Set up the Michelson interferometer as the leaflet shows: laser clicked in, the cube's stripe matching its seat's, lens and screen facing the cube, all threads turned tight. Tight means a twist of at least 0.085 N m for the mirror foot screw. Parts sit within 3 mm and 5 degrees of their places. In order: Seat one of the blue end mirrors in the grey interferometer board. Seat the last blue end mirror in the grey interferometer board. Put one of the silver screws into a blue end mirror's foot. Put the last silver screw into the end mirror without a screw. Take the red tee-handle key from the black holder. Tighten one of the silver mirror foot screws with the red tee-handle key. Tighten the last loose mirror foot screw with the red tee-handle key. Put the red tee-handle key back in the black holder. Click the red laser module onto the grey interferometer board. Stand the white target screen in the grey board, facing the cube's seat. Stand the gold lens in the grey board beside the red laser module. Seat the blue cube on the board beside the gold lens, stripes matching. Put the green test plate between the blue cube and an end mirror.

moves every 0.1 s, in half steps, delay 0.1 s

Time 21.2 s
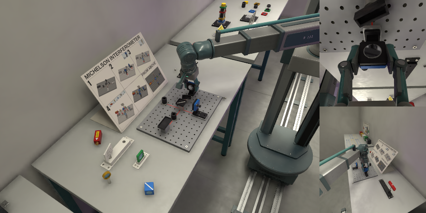C543 R525684476515596525414500551041e541630467

hold
hold
hold
hold
hold
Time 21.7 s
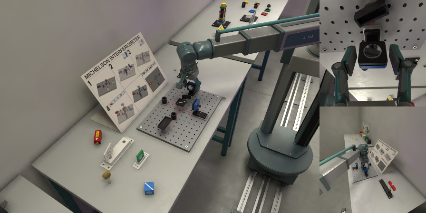C543 R525684476515596525414500551056e541630467

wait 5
R502500501
hold
hold
hold
R498482499
R498460499
R494440494
R492432490499504502497
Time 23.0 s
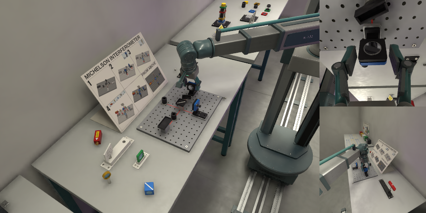C543 R525681476515596525414500551056e541627467

R481432489495516511500
R471440497492534523493
R468462522487556537500
R471486546481574545496
R477506566474586550500
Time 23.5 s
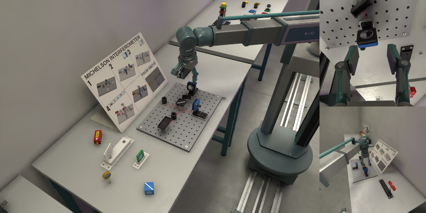C543 R520668475508598520424493565049e540615470

R478514575471590550496
R480516580469594546500
R478516582469598539497
R478516586467600531500
R478516589468602522496
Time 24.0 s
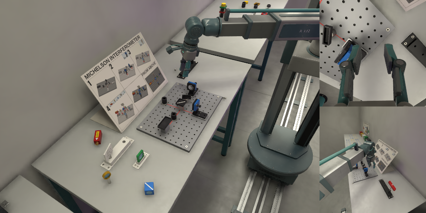C543 R515671493478598502492496600037e553618495

R479518592472604513500
R479518595475606505500
R480520598482608495500
R482520599485608487495
R482520599492608480500
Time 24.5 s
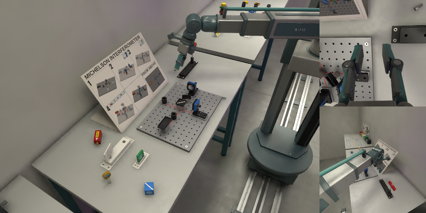C543 R511674510473596503557514581033e552621508

R484524595494606477500
R484538591500600476500
R487556580502590479500
R491570557505562486500
R495570533503536492500
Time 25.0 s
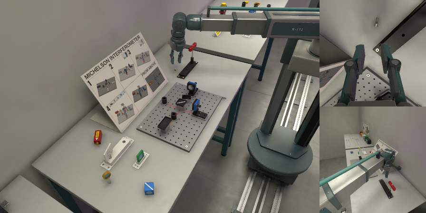C543 R508681531494599512598504518028e536625521

R498550513502514497500
hold
hold
hold
hold
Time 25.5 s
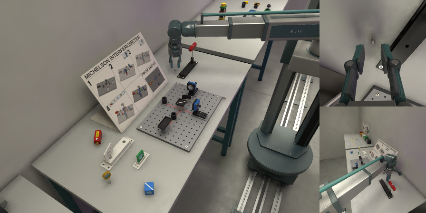C543 R507691535500599514600500502028e532634524

R500516500500502500500
R501532503
R501542503500504500500
R501540503500504500500
R501526503
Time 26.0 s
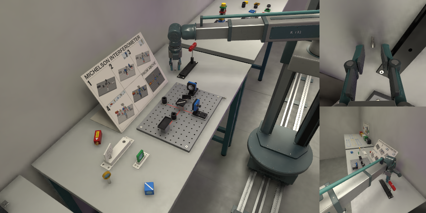C543 R507697535500599514600500500028e532639524

hold
hold
hold
R498500499500500500472
hold
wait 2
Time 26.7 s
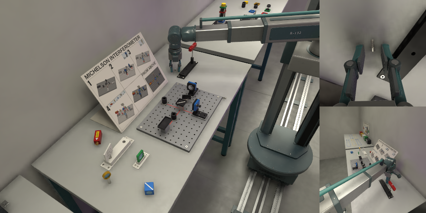C543 R507698535500599514600500500027e532640524

hold
hold
hold
hold
hold
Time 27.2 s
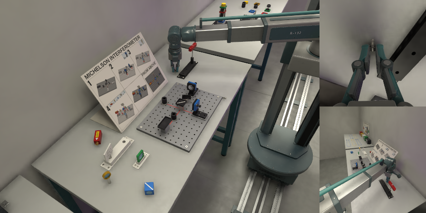C543 R507698535500599514600500500009e532640524

hold
R503464495496500502500
R508430484488502507500
R524416454463504516500
R542428420436508527500
R557454391413514533500
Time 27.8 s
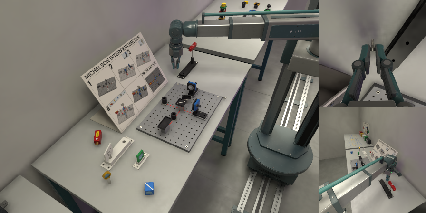C543 R508690532497600507600503499009e535632525

R565472375399520535500
R568484367391528533500
R568488367389532529500
R568486370389536522500
R567490376393538515500
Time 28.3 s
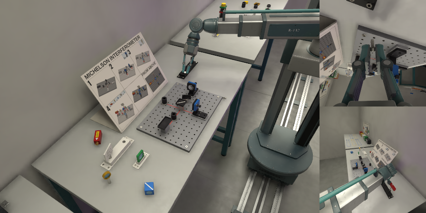C543 R521683507470578444595519475009e563637533

R552510405413532507500
R535530437440522503500
R518532469468512500500
hold
R503506495496502499500
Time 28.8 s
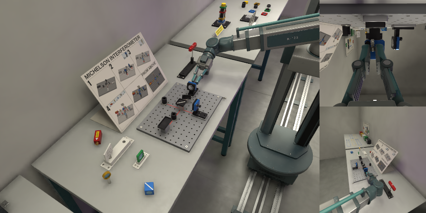C543 R531686488452535420586503449009e582659528

hold
R500502500
hold
R500502500
R501504498501500503500
R501506498502500504500
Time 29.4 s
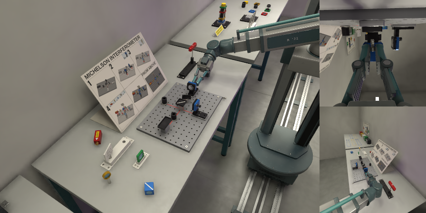C543 R532686487451533419586502449009e583661528

R501510498
R500512500
R500514500
R500514500
R500514500
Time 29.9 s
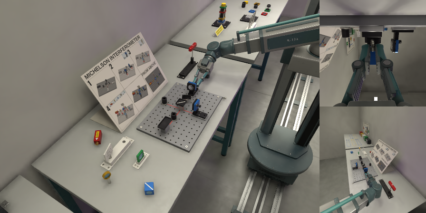C543 R532689487450533420586504449009e583662528

R500514500
R500514500
hold
hold
R501502498500498500500
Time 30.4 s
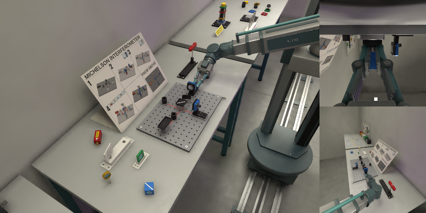C543 R532691487450533420586504448009e583665528

R500500500500500500500
hold
hold
hold
hold
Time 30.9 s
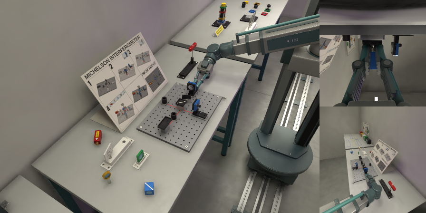C543 R532691487450533420585504448009e583665528

hold
R501500498500498500511
hold
hold
hold
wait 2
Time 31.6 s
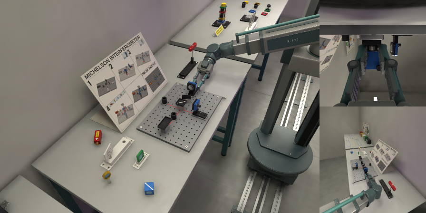C543 R532691487451533419586504449020e583665528

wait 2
R512474511506496502500
R527448518514490505500
R545438511534476511500
R557450498554460517503
R564474480568446521500
R565492469575438522500
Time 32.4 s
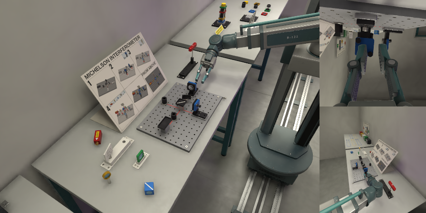C543 R538683489458544420591516461020e586652528

R563504463575434522500
R563510460576432520500
R560512461573428518500
R560512461572426515500
R559512463571424512503
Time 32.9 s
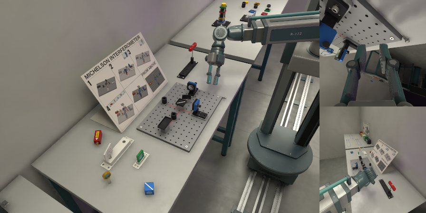C543 R552683481483579441591536522023e586636513

R559512463571424509500
R559512463570424507500
R555516465567426504500
R542528473552442501500
R530540481536460500500
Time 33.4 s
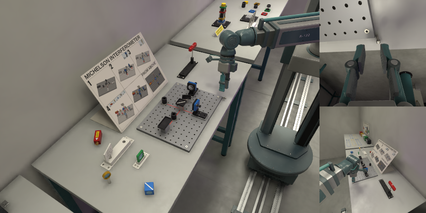C543 R564686473499599484558513580026e590629486

R516536491519478501500
hold
hold
hold
hold
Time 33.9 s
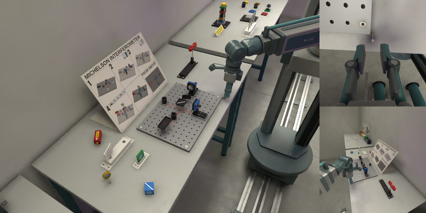C543 R568691471500600501542499591026e592633477

R498516499498496499500
R499532502498492499500
R499542502498492499500
R499540502
R500526500
hold
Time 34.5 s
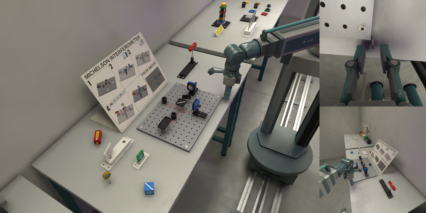C543 R568697471500600500539500592026e592638477

hold
hold
R500500500500500500474
hold
hold
hold
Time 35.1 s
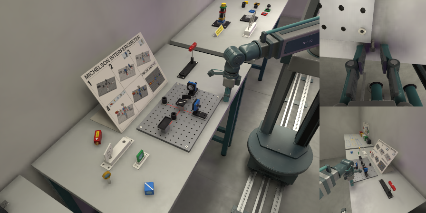C543 R568699471500600500539500592022e592639477

hold
hold
hold
hold
hold
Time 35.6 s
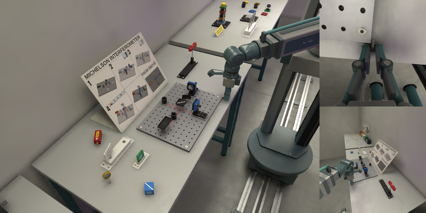C543 R568699471500600500539500592009e592639477

hold
R498466496504492501500
R494432491509482501500
R483418482522456503500
R472430469534432504500
R464456461545414501500
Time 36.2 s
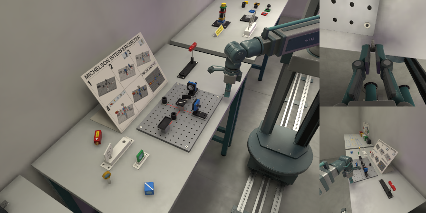C543 R567689469499600507524493597008e591630471

R460474456550406498500
R458488455556404492500
R459494453558404489500
R459496453562406484500
R458496452564408480500
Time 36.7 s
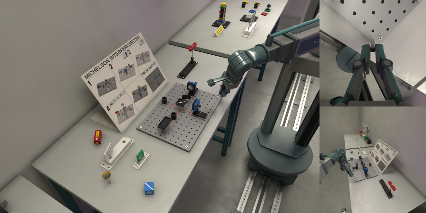C543 R559684461488592537464461585008e588631451

R458496452569412477500
R456494451571416473500
R457494449576422469500
R457494449580426467500
R455494448584432465500
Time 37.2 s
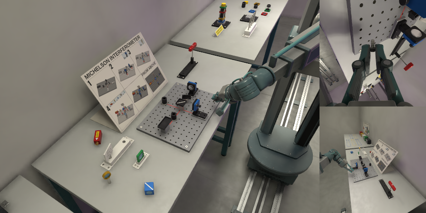C543 R550683450469569565419445520008e587641428

R455494448586438462500
R455494448589446461500
R458500448589452461500
R466518458575464468500
R475534469553476478500
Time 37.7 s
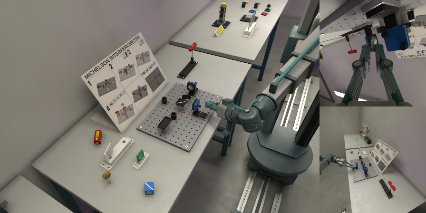C543 R540682439450533580414480454008e587658411

R487532484529488489500
R494520494
R498506499
hold
hold
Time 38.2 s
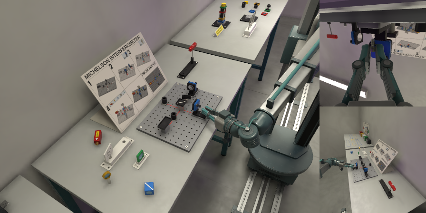C543 R537687435444519581418501443008e586669406

R500502500
R500506500498500499500
R502510501
R500512500
R500514500
R500514500
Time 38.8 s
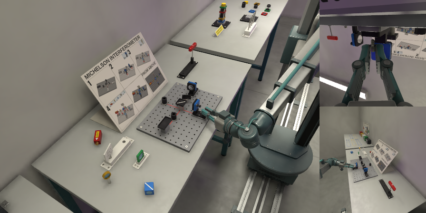C543 R537688435444520580418501443008e586670406

R500514500
R500514500
R500512500
R500508500
hold
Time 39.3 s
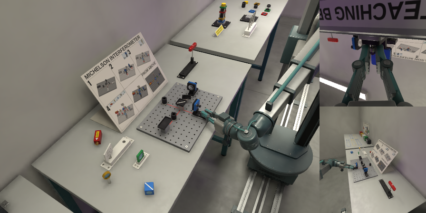C543 R537691435444520580418501443008e586673406

hold
R500500500500500500511
hold
hold
hold
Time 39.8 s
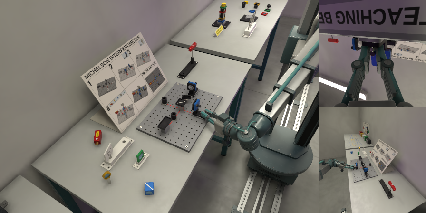C543 R537692435444520580418501443014e586673406

hold
hold
R511470488498500499500
R521438480495502497500
R528406490478506490503
R526396515457510485504
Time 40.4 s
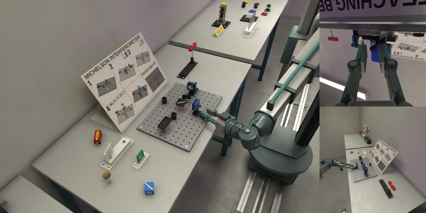C543 R538688434444521580418501443020e587669405

R516408559430516479500
R507430594412522477503
R498452621398528479500
R492464630395532484500
R490466633397534491503
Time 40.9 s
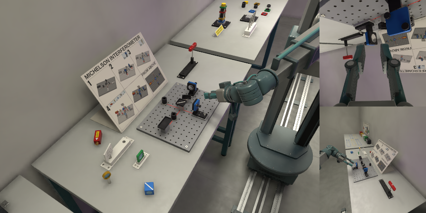C543 R541669449462570560410485460026e582626435

R488466632403536497505
R487464634412538501500
R486464638423540503500
R485464640436540502500
R486462642447538500503
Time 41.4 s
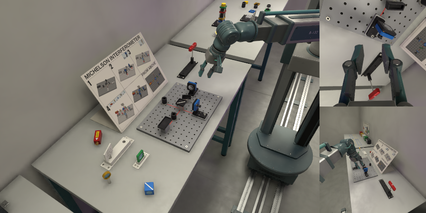C543 R539662479473596511404473502031e578610482

R485462644461536498500
R486462645472532495500
R485464647485530490500
R487462648495526487500
R487462648502524479500
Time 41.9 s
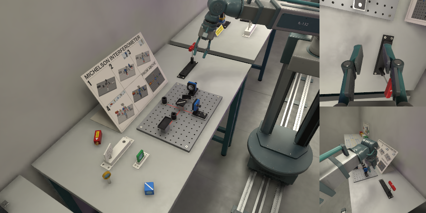C543 R536655506475597493407478530034e575605509

R487464648507522476504
R487472648506522473500
R487484644507520471500
R492520620505516475500
R493558589505512482500
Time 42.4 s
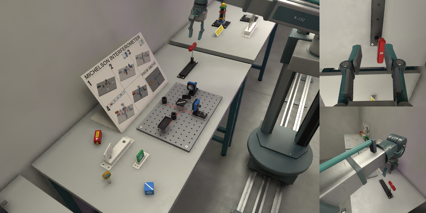C543 R533648541493600498412495546038e559597538

R496582553503508488500
R498584525
R500558507
R500530500
hold
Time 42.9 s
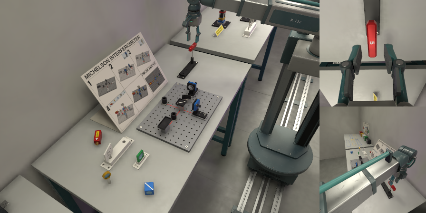C543 R533662550500600500414500550038e556609543

hold
hold
R499522497
R499544497500502500500
R501562496
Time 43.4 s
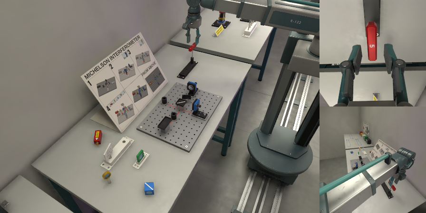C543 R533664550500600500414500550038e556610543

R499566497502502501500
R499556497
R500546500
R500526500
hold
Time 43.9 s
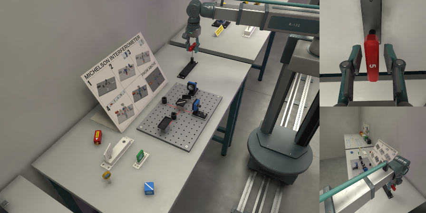C543 R532676550500600501414499551038e556620542

hold
R500500500
hold
hold
R500500500500500500462
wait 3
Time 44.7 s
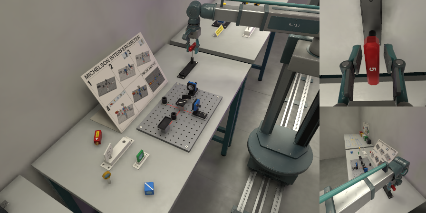C543 R532677550500600501414499551030e557622542

hold
hold
hold
hold
hold
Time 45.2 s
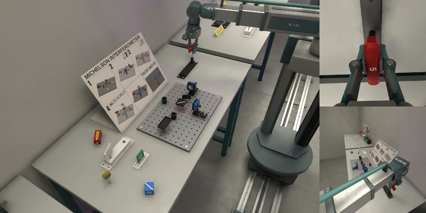C543 R532677550500600501414499551015e557622542

hold
R500472500
R500444500
R500420500
R499412497500498500500
R498414484501486506500
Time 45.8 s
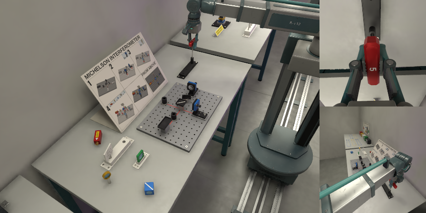C543 R533668550500600501414499551015e557615542

R497422464502470511500
R498450436508444520500
R496478410513422528500
R494500395518406531500
R494508387520400528500
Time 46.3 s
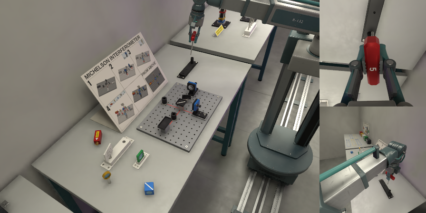C543 R532656538487599503403486519015e562604533

R495510386520398521500
R495510383521398512500
R496510381519396501500
R497510382518396491500
R499510384516398480500
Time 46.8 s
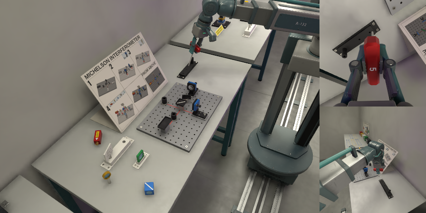C543 R531658513474597502419480445015e570607513

R500510386513398473500
R500512389512400467500
R500520396508406467500
R500536421506430473500
R499550451502456482500
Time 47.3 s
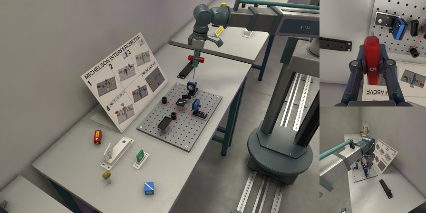C543 R530661490494600500476498403015e559608494

R500542478501480491500
R502522494499492497500
R501506498
hold
hold
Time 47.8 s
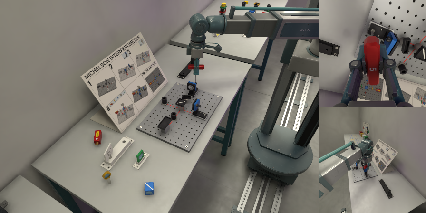C543 R530668485500600500489500401015e555613488

R500502500
R503506499
R503512499
R503514499500508500500
R500510500500550500500
R500508500500598500500
